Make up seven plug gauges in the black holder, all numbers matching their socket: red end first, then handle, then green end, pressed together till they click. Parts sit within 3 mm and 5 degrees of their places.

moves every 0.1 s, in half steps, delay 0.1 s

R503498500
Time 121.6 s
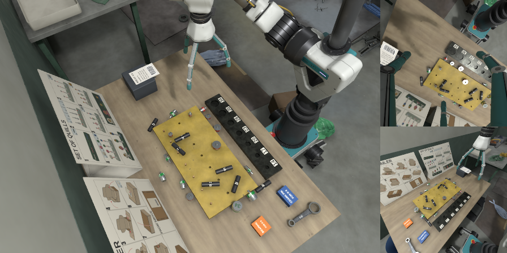C561 R508675407500600500557500418175t500404700i583548700m417548700e515631491

R504504499t500506500i495497500m505497500
R504516499t500512500i490494500m510494500
R504520499t500512500i490494500m510494500
Rt500511500i491495500m509495500
Rt500511500i490495500m510495500
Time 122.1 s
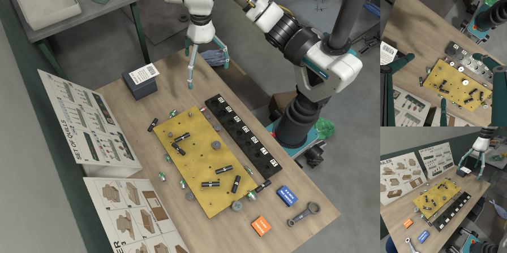C561 R508678407500600500557500418154t500417700i572542700m428542700e514632492

Rt500511500i491495500m509495500
Rt500511500i491495500m509495500
Rt500511500i491494500m509494500
R503498500t500511500i491494500m509494500
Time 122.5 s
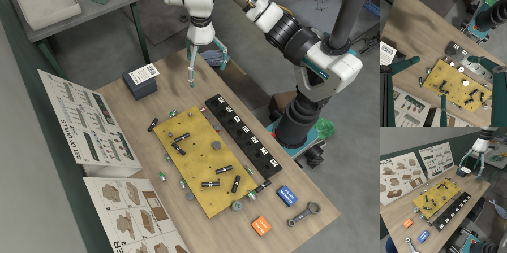C561 R508678407500600500557500418127t500431700i561535700m439535700e514632492

Rt500511500i490494500m510494500
R504496499t500511500i490495500m510495500
Rt500511500i490495500m510495500
Rt500512500i490494500m510494500
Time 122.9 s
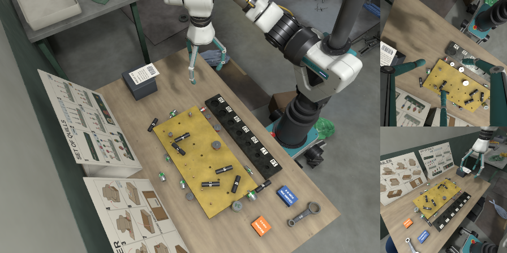C561 R508678407500600500557500418097t500446700i548528700m452528700e514632492

Rt500512500i490494500m510494500
Rt500512500i490494500m510494500
Rt500512500i490494500m510494500
Rt500511500i489494500m511494500
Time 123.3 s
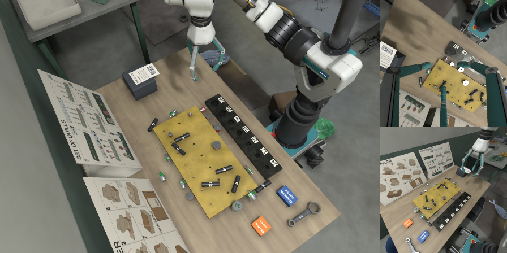C561 R508678407500600500557500418068t500462700i536521700m464521700e514632492

Rt500506500i491495500m509495500
Rt500504500i495497500m505497500
Rt500505499i495497499m505497499 B501501500
Rt500501500i499499500m501499500 B504508500
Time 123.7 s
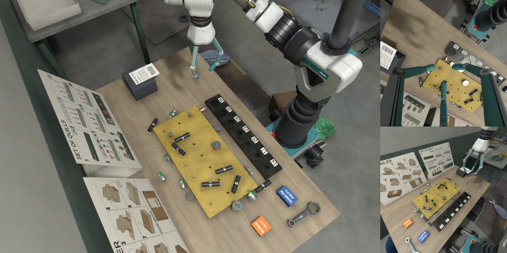C561 R508678407500600500557500418047t500471700i526515700m474515700e514632492

B510521500
B517535500
B522546499
B526552499
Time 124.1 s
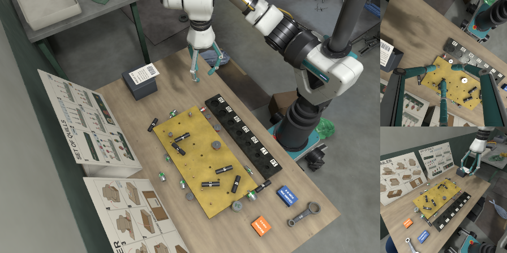C561 R509678397500600499557499418044t500471700i525514700m475514700e516631476

B527554500
B526551500
B523545500
B518535500
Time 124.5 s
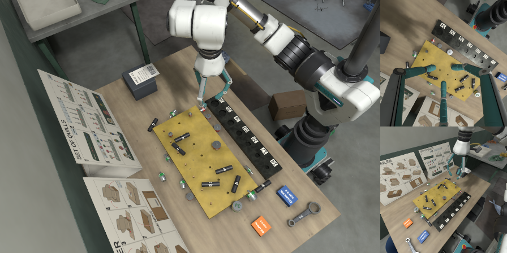C561 R514678371500600500557500418045t500471700i525514700m475514700e520631454

B511522500
B505509500
hold
hold
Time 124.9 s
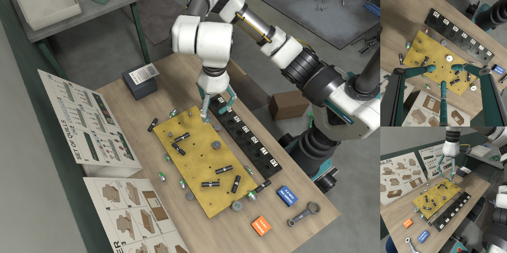C561 R515678362500600500557500418045t500471700i525514700m475514700e520633449

hold
hold
hold
hold
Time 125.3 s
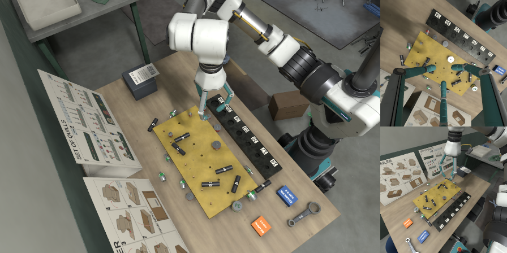C561 R514678364500600500557500418045t500471700i525514700m475514700e520632448

R506496497
hold
hold
R503498500
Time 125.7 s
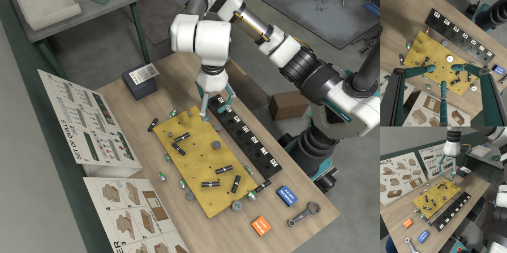C561 R515678363500600500557500418045t500471700i525514700m475514700e520632448

R503500497
hold
Re500498503
Re503492506
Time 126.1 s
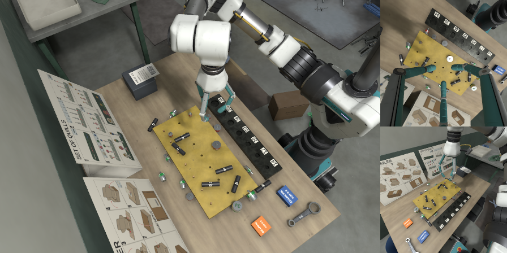C561 R515678363500600500557500418045t500471700i525514700m475514700e520632448

R503498500e504488507
Re502486509
Re502484509
Re502480509
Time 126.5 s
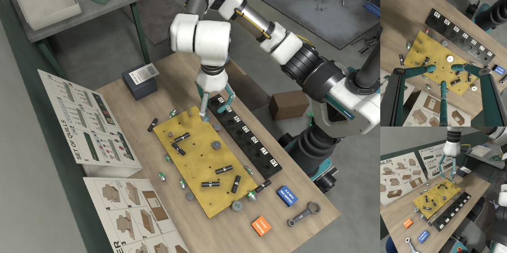C561 R514678363500600500557500418045t500471700i525514700m475514700e521629449

Re505476509
Re505474509
Re507472510
Re507470510
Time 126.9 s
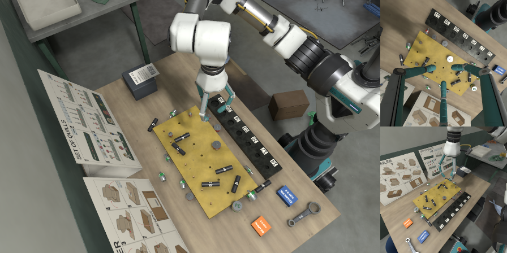C561 R514678363500600500557500418045t500471700i525514700m475514700e522624450

R504500499e507468510
Re505466509
Re505464509
Re505462509
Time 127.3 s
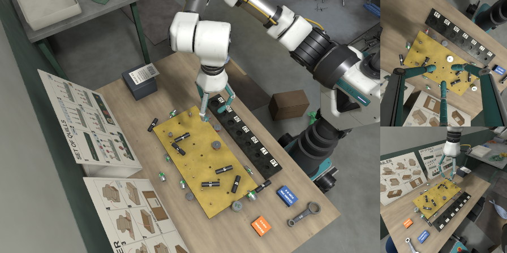C561 R515678363500600500557500418045t500471700i525514700m475514700e523618450

Re505462509
Re504464507
R503498500e504464507
Re503466506
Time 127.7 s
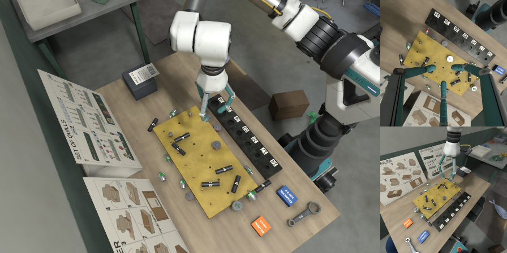C561 R515678363500600500557500418045t500471700i525514700m475514700e524611451

Re503466506
Re501466504
Re501466504
Re501466504
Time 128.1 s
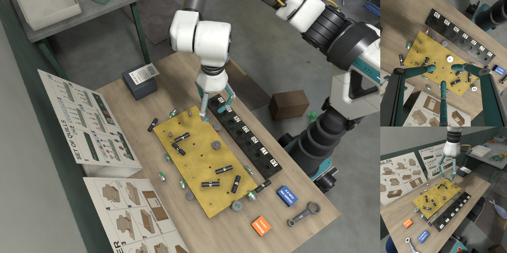C561 R515678363500600500557500418045t500471700i525514700m475514700e525605451

Re500468503
Re498468504
Re497464503
Re499462501
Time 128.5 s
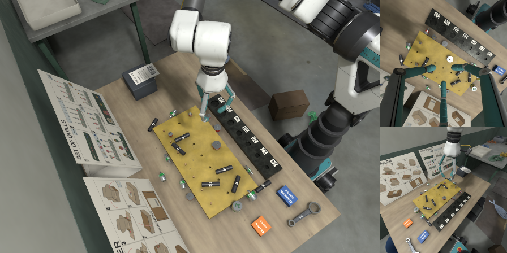C561 R515678363500600500557500418045t500471700i525514700m475514700e525599451

Re499464501
R503498500e499468501
Re497470503
Re496468501
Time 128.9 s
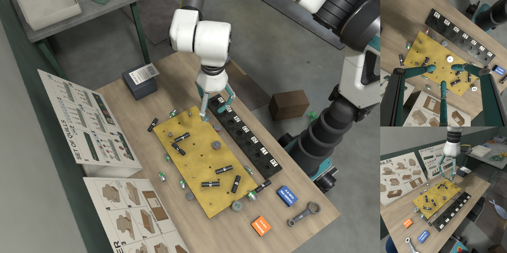C561 R515678363500600500557500418045t500471700i525514700m475514700e524593450

Re494464500
R504496499e496464498
Re496470498
Re497478500
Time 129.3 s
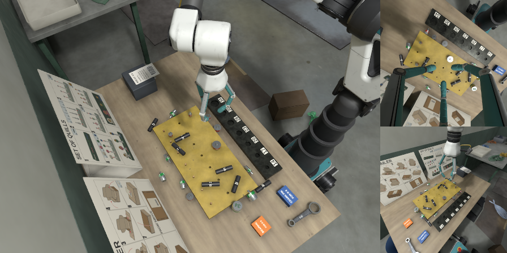C561 R515678363500600500557500418045t500471700i525514700m475514700e524587449

Re496482501
hold
R503496500e497488503
Re499490501
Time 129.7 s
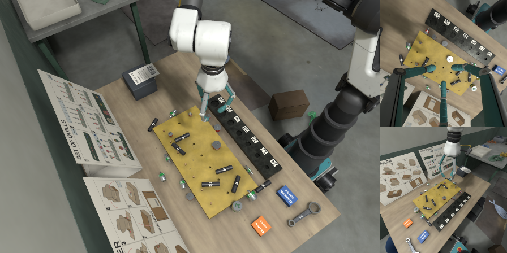C561 R515678363500600500557500418045t500471700i525514700m475514700e523584449

hold
hold
hold
hold
R507508496500496500500i499500500m501500500e494518503
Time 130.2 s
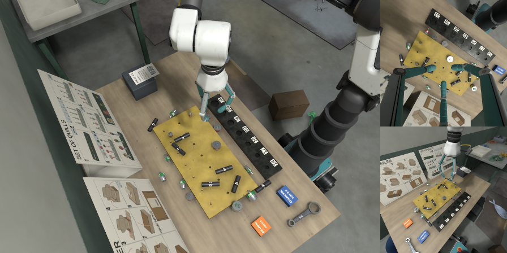C561 R515678363500600500557500418045t500471700i525514700m475514700e523582449

R510524493500488500500e489532499
R516550491500472500500e485542495
R518570487500452500500
R522594486499426501500
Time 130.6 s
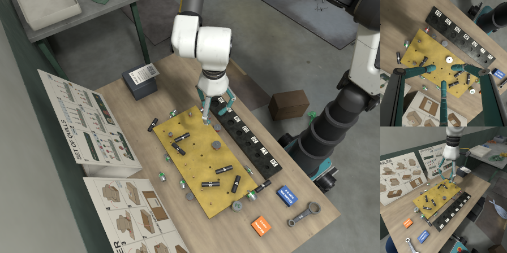C561 R516685362500600500567500425044t500471700i524514700m476514700e521587447

R525608483499408501500
R525620483499396501500
R525622483500392500500e481554458
R524616484500402500500
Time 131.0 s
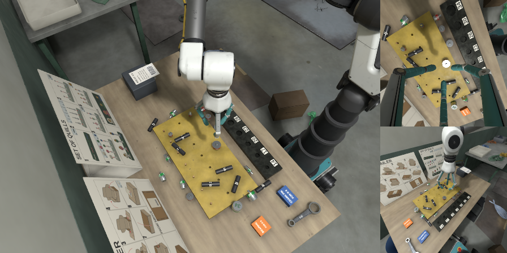C561 R519703359500600500595500469044t500471700i524514700m476514700e517596441

R521604487499420501500e487556471
R515582489499446501500e489562488
R510560496499468501500e494554500
R506534497
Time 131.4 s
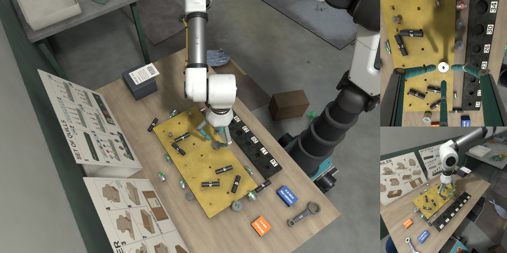C561 R522718358500600500600500506044t500471700i524514700m476514700e515604436

hold
hold
hold
hold
R501508499
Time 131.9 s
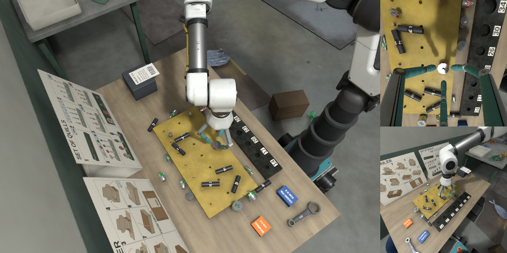C561 R522720358500600500600500508044t500471700i524514700m476514700e515606436

R501520499
R503530500
R503532500
R503528500
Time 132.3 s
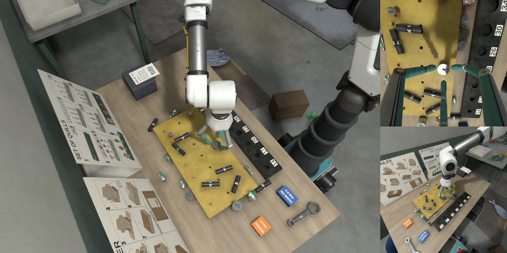C561 R522724358500600500600500508044t500471700i524514700m476514700e515608435

R503524500
R503518500
R501514499
hold
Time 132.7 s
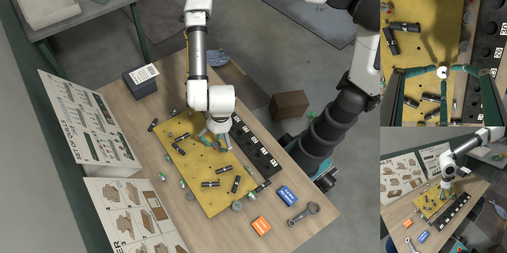C561 R522728358500600500600500508044t500471700i524514700m476514700e515610434

hold
hold
Rt500504500i497498500m503498500
Rt500506500i495497500m505497500
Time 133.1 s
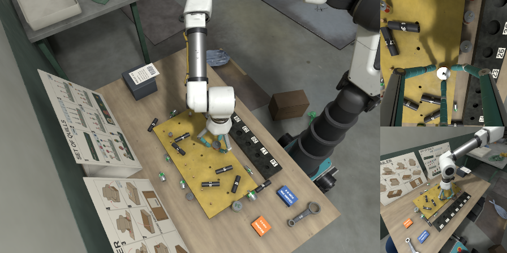C561 R522729357500600500600500508042t500472700i524514700m476514700e515611434

Rt500506500
Rt500506500i495497500m505497500
Rt500506500i495497500m505497500
Rt500502499i499499499m501499499
Rt500507497i491495496m509495496
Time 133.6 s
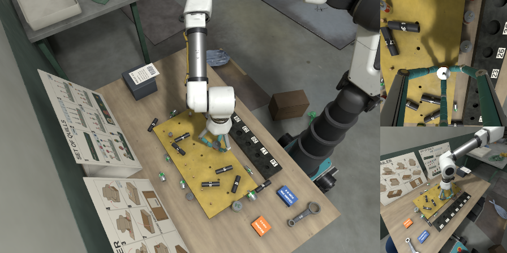C561 R522729357500600500600500508029t500479699i518511699m482511699e515611434

Rt500514495i483490493m517490493
Rt500518494i478487491m523487491
hold
Rm522486492
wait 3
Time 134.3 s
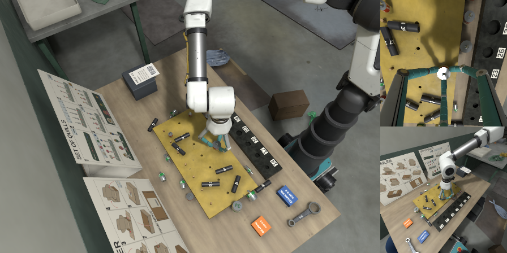C561 R522729357500600500600500508028t500480699i518511699m482511699e515611434

hold
R504496499
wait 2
R501486499
R503474500
R502450509500498500500
R503432524500492500500
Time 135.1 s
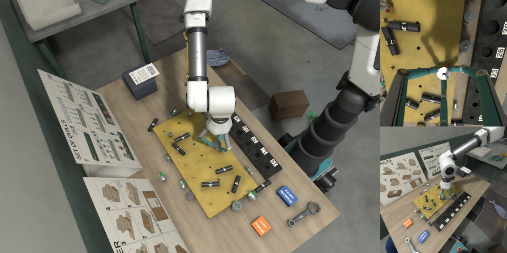C561 R522727357500600500600500508028t500480699i518511699m482511699e515610435

R504422564500480500500e519460587
R506426605500468500500
R506444642501458499500e550496664
R507466660501452499500e568522681
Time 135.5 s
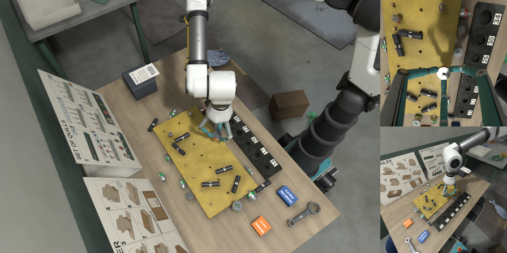C561 R522716368500600499598501519028t500480699i518510699m482511699e519604452

R506492669501448499500e583536680
R505512665500450500500e597540671
R506534645501456501500i478488492m521485491e594542638
R506550618501466501500
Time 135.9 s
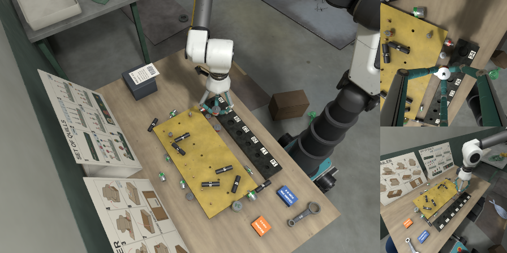C561 R522715394500600499589500545028t500480699i518510699m482511699e533610480

R506554578503476500500
R505550544
R503532519
R503516506
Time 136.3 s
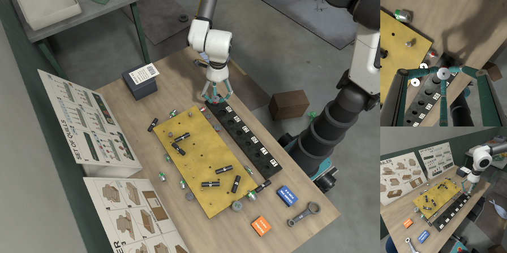C561 R523723407500600500583500556028t500480699i517511699m482510699e539614486

hold
hold
hold
R503498500
R503502500
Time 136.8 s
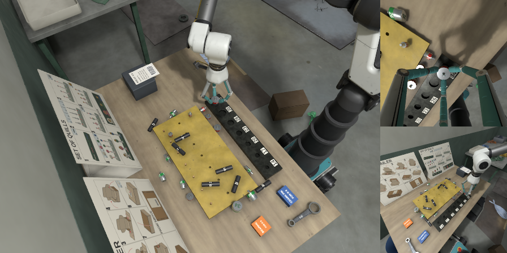C561 R522725408500600500582500557028t500480699i517511699m482510699e538614486

R503506500
R501510501499500499500
R501512501
R501512501
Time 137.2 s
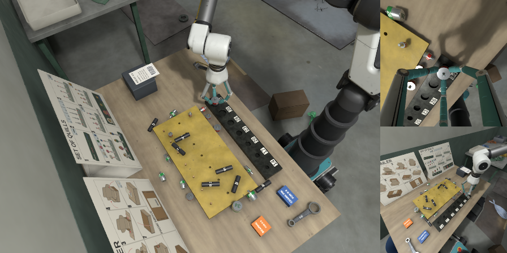C561 R522727408501600500582499557028t500480699i517511699m482510699e538614486

R503512500
R504512499
R504512499
Rt500516495i480487492m522487491
